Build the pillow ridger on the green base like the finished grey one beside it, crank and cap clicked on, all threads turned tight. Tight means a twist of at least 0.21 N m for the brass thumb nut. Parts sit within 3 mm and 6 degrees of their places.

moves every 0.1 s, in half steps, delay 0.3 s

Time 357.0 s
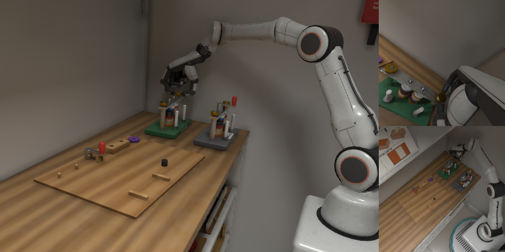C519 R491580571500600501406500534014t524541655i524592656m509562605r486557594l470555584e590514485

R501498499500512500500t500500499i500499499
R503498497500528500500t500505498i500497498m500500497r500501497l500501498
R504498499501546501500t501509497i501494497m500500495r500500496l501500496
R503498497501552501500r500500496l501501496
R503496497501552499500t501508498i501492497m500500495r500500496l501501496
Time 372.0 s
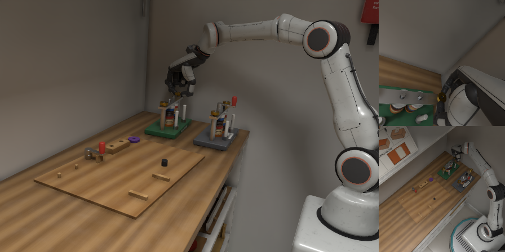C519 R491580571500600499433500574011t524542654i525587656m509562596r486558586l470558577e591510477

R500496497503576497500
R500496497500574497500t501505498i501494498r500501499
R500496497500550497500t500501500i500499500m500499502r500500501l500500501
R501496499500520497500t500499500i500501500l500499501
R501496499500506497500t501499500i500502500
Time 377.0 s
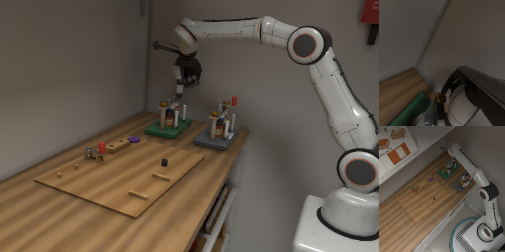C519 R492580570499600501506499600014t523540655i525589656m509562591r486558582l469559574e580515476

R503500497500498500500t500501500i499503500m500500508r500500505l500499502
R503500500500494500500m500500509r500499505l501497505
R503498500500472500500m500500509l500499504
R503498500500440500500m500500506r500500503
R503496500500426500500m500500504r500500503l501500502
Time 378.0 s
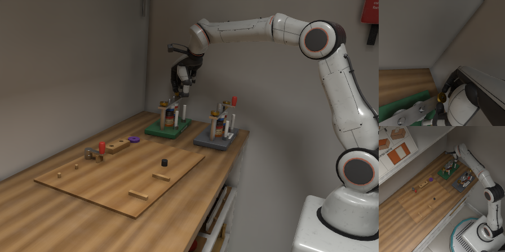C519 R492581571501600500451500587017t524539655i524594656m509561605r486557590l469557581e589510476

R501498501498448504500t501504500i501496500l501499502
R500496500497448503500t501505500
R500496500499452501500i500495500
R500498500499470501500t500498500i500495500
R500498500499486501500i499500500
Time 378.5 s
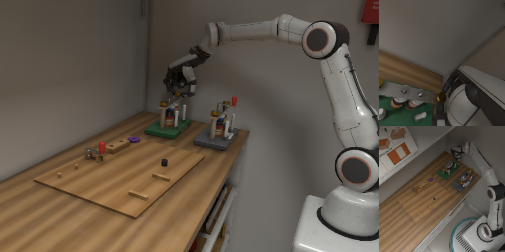C519 R491580571501600501417500556017t524540655i524593656m509562605r486557593l469556584e591511480

R501498499499500501500t499502499i500498499m500500499r500500499l500500499
R503498497499516501500t500506498i501496498m500500495r500500496l500500496
R503498497499536501500t501510497i502491497l501501496
R503498497501550501500m500500495r500500496l501501496
R502498496503554500500m500500496r500500496l501501496
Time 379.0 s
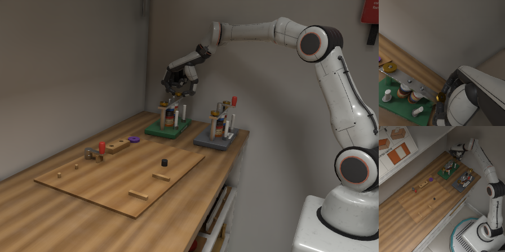C519 R491580572500600501406500535014t524540655i525590656m509562605r486557593l470556584e590514485

R502496496501552499500m500500496r500500496
R502498496501550499500m500500496r500501496l500501497
R500498497501554499500m500500496r500501496l500501497
R499496496501560499500m500500496r500501496l500501497
R499498496503566497500m500500496r499501496l500501497
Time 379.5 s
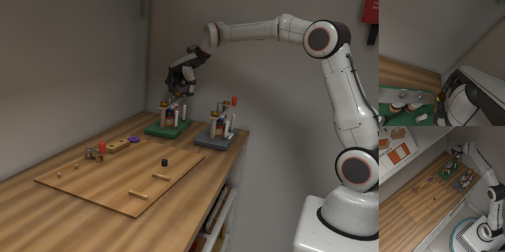C519 R492580571500600500430500571011t524543654i526588656m509562597r486557587l470557578e591510478

R499498496503576497500
R499496496501574499500t501506498i500496498r500501499
R499496499503550497500t501501500i500499500m500500501r500500501l500500501
R499496499502522496500t501499500i500501500m500500502
Rt501499500i500502500r500499501
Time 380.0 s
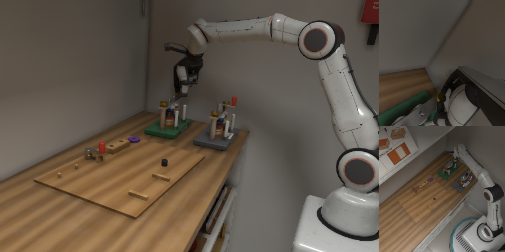C519 R492581570498600500490500599011t523542654i526587656m509562591r486558581l469559573e583513476

R500498500t500498499i500502499l501499501
Rt500498500i500502500
Rt500497500i500503500
Rt500498500i500503500m500500501r500500501
Rt501500500i499503500m500499506r500501505l501499505
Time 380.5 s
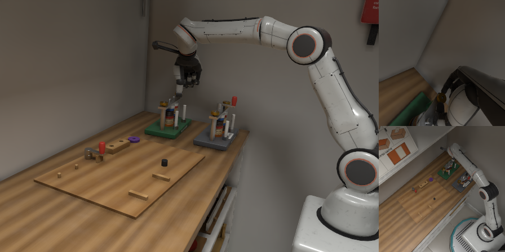C519 R492580570500600501506499600015t523540655i525590656m509562593r486558582l469558574e580515476

R503498500500496500500t501501500m500500508r500499505
R503498500500492500500m500500509r500498505l500499503
R503498500500468500500m499500506r500498504l500499502
R500498500500436500500m499500504r500500503l500500502
R503498500499424501500r500500503l500500502
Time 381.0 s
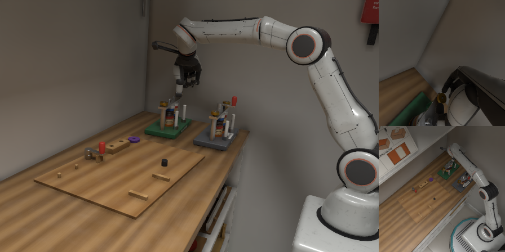C519 R492580571500600501504499600018t524538655i524594656m509562600r486557587l470557579e580515476

R503498500500430503500r500501502l500500502
R501496501500438503500r499501502l500500502
R501496501500444503500r499501502l500500502
R501496501498446504500m500500501l501500502
R500498500498448504500
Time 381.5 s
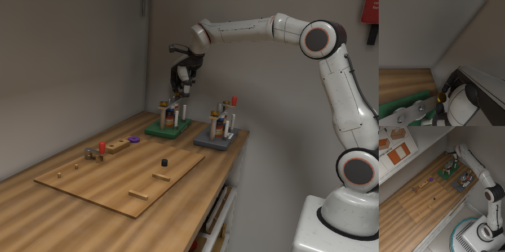C519 R492581571501600500454500589018t524538655i524594656m508562605r486556592l469556582e589510475

R500498500500448503500t500505500i500495500l501499501
R500498500499448501500
R500496500499456501500i500495500
R500496500497474503500t500498500i501495500
R500498500497490503500i501495500
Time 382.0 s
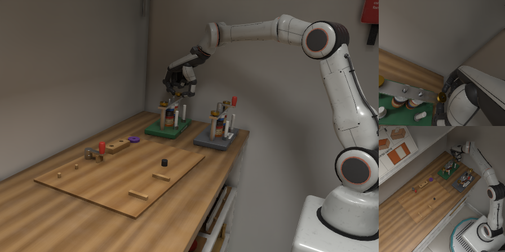C519 R491581571501600501416500554017t524539655i524594656m508561605r486557594l470556584e591511480

R501498499499502501500t500500499i500498499
R503498497500520500500t500504498i500496497m500500497r500501498l500500498
R503498497500540500500t501508497i501494496m500500495r500500496l501500496
R503498497501552501500i501493497r500500496l501501496
R502496496501552501500t501508498i501492497m500500495r500500496l501501496
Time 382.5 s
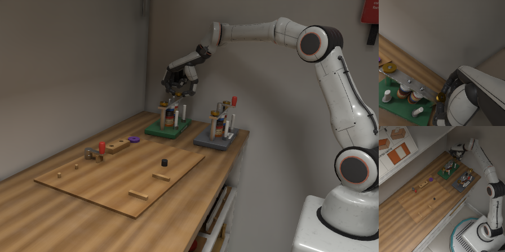C519 R491580571500600500407500537013t524540654i525589657m509561605r486557594l470555584e590513484

R502496496501552499500i501493498m500500496r500500496l501501496
R502496496501552499500m500500496r500501496
R502496496501556499500t502508498m500500496r500501496l500501497
R502496496501560499500i501493497m500500496r500501496l500501497
R499496496503568497500m500500496r500501496l500501497
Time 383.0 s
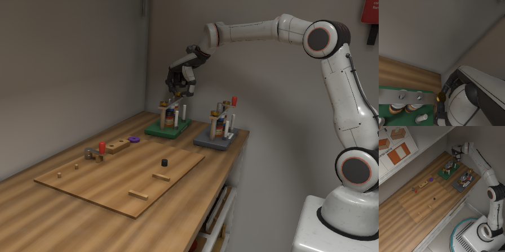C519 R492581571500600499431500572011t523542654i525587656m509561598r486557588l470556579e591510478

R499496496503578497500t502508497m501501496r500501496l500501497
R499496496503570497500t501504498i501496498m500500499r500500499l500500499
R499496499503542497500t500501500i500499500m500500502r500499502l500500502
R499496499501518499500t500499500i500501500
Rt501499500i500502500r500500502
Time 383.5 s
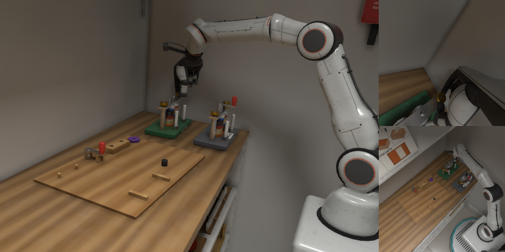C519 R492581571499600499486500599011t523542654i525587656m509562592r486558582l469558574e584512475

Rt501498500i500502500
R500498500t501498500i500503500
Rt500497500i499503500
hold
Rt501500500i499502500m500500504r500500503l500499502
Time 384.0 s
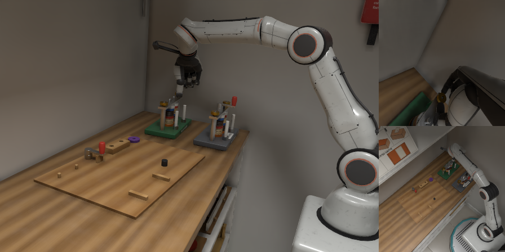C519 R492580570499600501506499600015t523540655i525589657m509562593r486557584l469558576e580515476

R501498499500496500500i500502500m500500508r500498504l500500503
R501498499500488500500t501502500m500500509r500498504l500500504
R503498500499460499500m500500507r500500503l500500502
R503498503500432500500r500500503l500500502
R501498501501426501500m500500502r500500503l500500502
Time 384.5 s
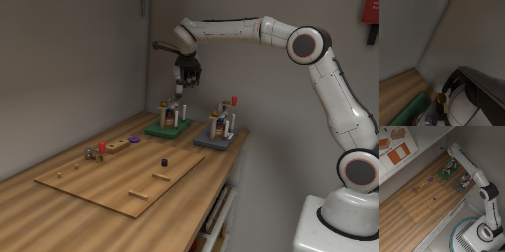C519 R492580570500600501505499600018t523538655i524593657m509562598r486557587l469557578e580515476

R503496500500432503500r500500503l500500502
R503498500499438501500l500500502
R501498501500446503500r499501502l501498503
R500498500500448503500
R500496500498448504500t500501500i500498500
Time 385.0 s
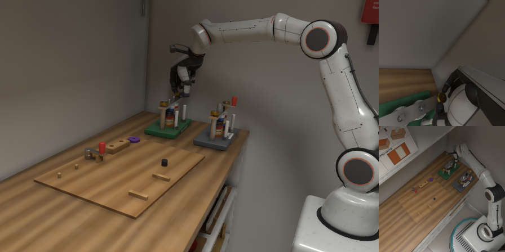C519 R491581571501600500452500587018t524539655i524594657m509561605r486556592l469558581e589510475

R501496501498448504500t500505500i500495500
R501498501499446501500i500495500
R500500500499458501500t500501500i500495500
R499498499497476503500t500498500i500499500
R500498497499494501500t501501498i501497498m500500499r500501499l501500499
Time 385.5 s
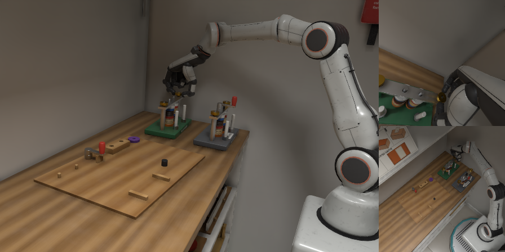C519 R491580571501600501412500548014t524541655i524591657m509561605r486557593l469556584e591512482

R501498499499506501500t501506498i501494497m500500496r500500496l501501496
R503498497499524501500i501494497m500500495
R503498497500544500500t500504499i500496499m500500495r500500496l501501496
R503496497501552499500m500500495r500500496l501501497
R502498496501552499500t501504499i501495499m500500496r500501496l501501497
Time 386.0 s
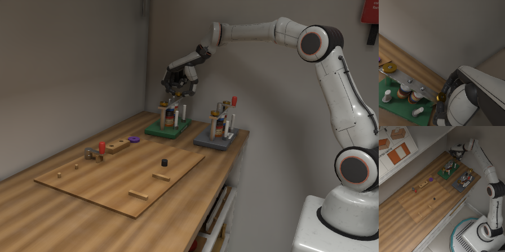C519 R491581572500600500408500538011t524542654i525588656m509561602r486557591l470556582e591513483

R502498496503552500500t501505498i501494498m500500496r500501496l500501497
R502498496503554500500t501506498i501494497m500500496r500501496l500501497
R502498496501556499500t502507498i501493497m500500496r500501496l500501497
R500496497501562499500t502508498m500501496r500501496l500501497
R500496497501572499500l500501497
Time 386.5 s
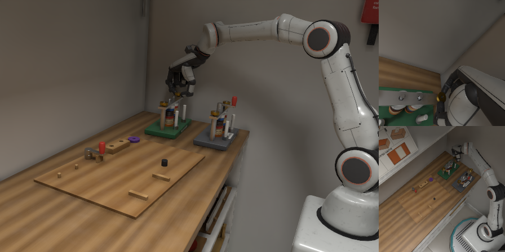C519 R492581571500600500432500574011t524542654i525588656m509561596r486557586l470558577e591510477

R499496496503580497500t502507497m500501498r500501498
R499496496503566497500t501504499i501497499m500501500r500501500l501500500
R499496499503536497500t501500500i500500499m500499501r500500501l500499502
R499496499500512497500t501499500i500501500
R500498500500504497500t501499500i500502500m500499501l500500501
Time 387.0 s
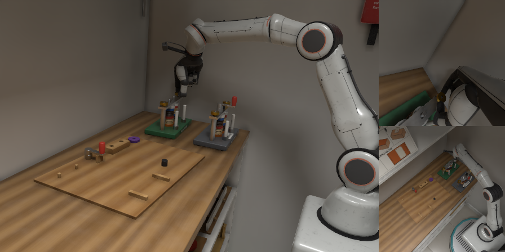C519 R492581570499600500496500600012t523542654i525588656m509563590r486559580l469560572e582513476

R500498500t501498500i500502500
Rt500497500i499503500
Rt500497499
Ri500503500m500500502r500499502l501499501
R501498499500498500500t501501500i500502500m500500507r500499503l501498505
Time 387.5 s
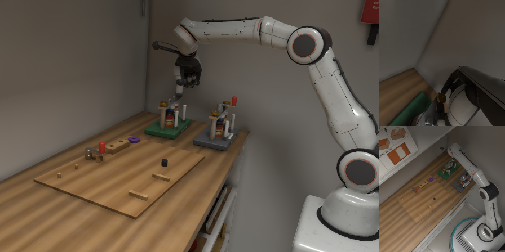C519 R492580570499600501506499600015t523539655i525590656m509562591r486558581l469559574e580515476

R501498499500494500500m500500509r500499508l500499504
R503498500500486500500m500500509l501498507
R503498500500458500500m500500507r500499505
R503498500500430500500r499500503l501498504
R503498500499426501500r499500503l500500502
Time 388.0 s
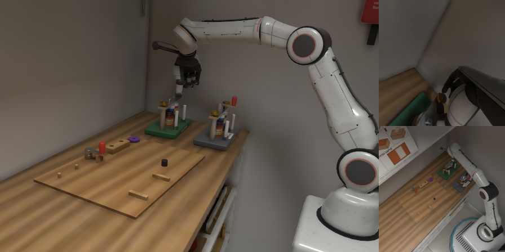C519 R492580570500600501504499600018t524538655i524594656m509561598r486557586l469558578e580515476

R501498501499432501500l500500502
R501498501500440503500m500500501r500500502
R501496501500446503500
R501496501500448503500
R500498500498448504500t500502500i500498500
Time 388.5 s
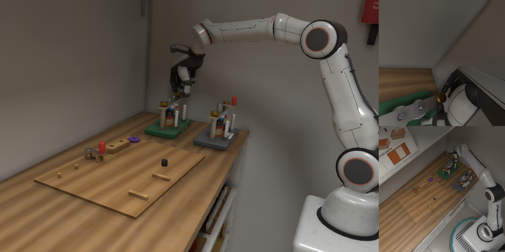C519 R491581571502600500446501584018t524539655i524594656m509561605r486557593l470556584e590510476

R500498500498448504500t500505500i500495500
R500496500499448501500
R500498500499462501500t500504500i500495500
R500498500497480503500t500498499i500499499
Rt500502498i500497498m500500498r500501499l500500498
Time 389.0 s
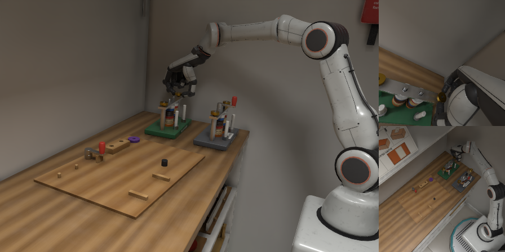C519 R491580571501600501412500547013t524541655i524591657m509561605r486557593l470556585e591512483

R501498499499506501500t500505497i501494497m500499495r500500496l501500496
R503498497500526500500t501507498i501493497r500500496
R503496497500544500500m500500495r500500496l501501496
R502496496501552501500t501508498i501492497m500500495r500500496l501501496
R502498496503552500500r500501496
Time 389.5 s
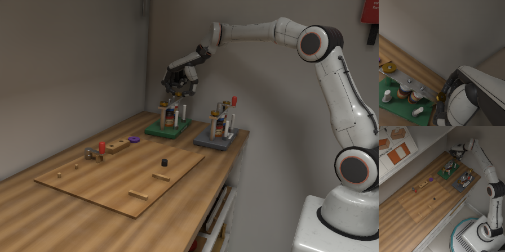C519 R491581572500600500407500536012t524542654i525589656m509561603r486557592l470556583e590513484

R502498496501554499500m500500496r500501496l500501497
R502498496501554499500m500500496r500501496l500501497
R502498496501556499500
R502496496501562499500i501493498m500501496r500501496l500501497
R500496497501572499500
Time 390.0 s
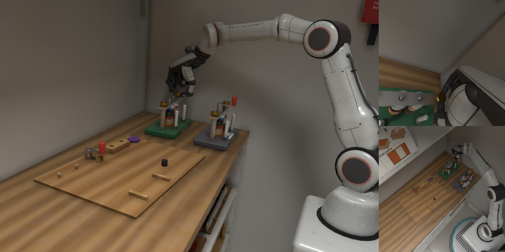C519 R492581571500600500433500574010t523543654i525588656m509561596r486557585l470557577e591510477

R500496497503580497500t502507498m500501498
R500496497503562497500t501503499i500497499m500500501r500500501
R499498499503534497500t500500499i500501500m500499502l500499502
R499498499500512497500t500499500
Ri500502499r500500501
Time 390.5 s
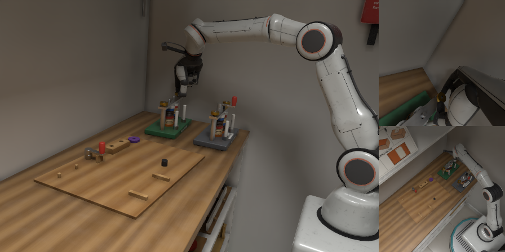C519 R492581570498600500497500600011t523542654i525587656m509562590r486558581l469559573e582513476

Rt501498500i500502499
Rt501497500i500504500l501500500
hold
Rt500499500i499503500m500500503r500499502l501499502
R503498500500496500500t500501500m500500508r500499503l500500504
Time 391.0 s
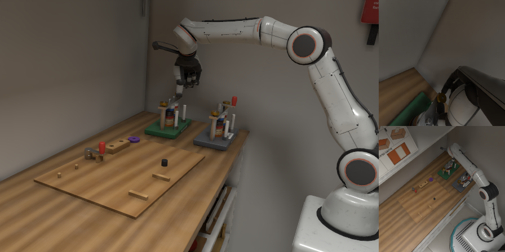C519 R492581570499600501506499600014t523540655i525590656m509561592r487558582l469558575e580515476

R503498500500486500500t501501500m500500509r499501506l500499505
R503498500500458500500m499501508r499501506l500500504
R501498501500430500500m499501505r499500505
R501496501500424500500r500500503l500500502
R501496501500434503500m500500502r500500503l500500502
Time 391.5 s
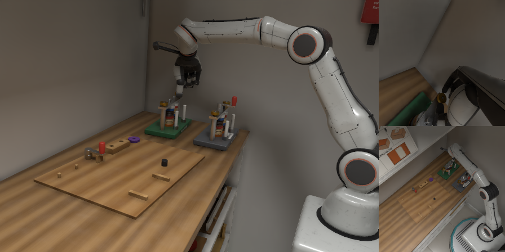C519 R492581570500600500501500600017t523539654i524594656m509561600r486557586l469557579e581514476

R503498500500440503500r500500503
R503498500500444503500l501499502
R500496500498448504500r500499501
R499496501498448504500t500502500i500499500l501499502
R501498501499448501500t500505500i500496500
